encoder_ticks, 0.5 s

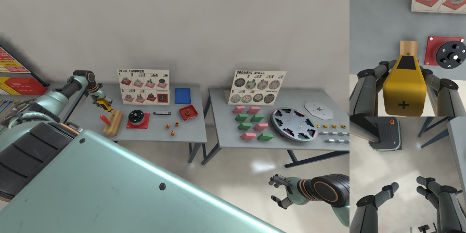R joints -22 61 130 54 -90 34, 317 -360 222, 0 0 -100, 100 0 0, 37, tips 0 -28 145, 12 26 147, -12 26 147. L joints -1 67 66 68 -79 92, 375 683 203, 0 3 -100, 40 -92 -3, 36, tips 0 25 145, 12 -28 147, -12 -27 146. Torso joints 930. Base. Camera 117 32 830, 50 24 -83, 43 -90 0
1797,2741,3523,2666,1029,2435,37,0,-28,145,12,26,147,-12,26,147,2033,2813,2804,2820,1148,3090,36,0,25,145,12,-28,147,-12,-27,146,930,0,0,2048

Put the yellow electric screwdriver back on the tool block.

1795,2745,3523,2667,1033,2437,36,0,-27,145,12,25,147,-12,26,147,2079,2740,2741,2743,1163,3049,21,0,0,134,12,-6,140,-12,-7,140,931,0,0,2048
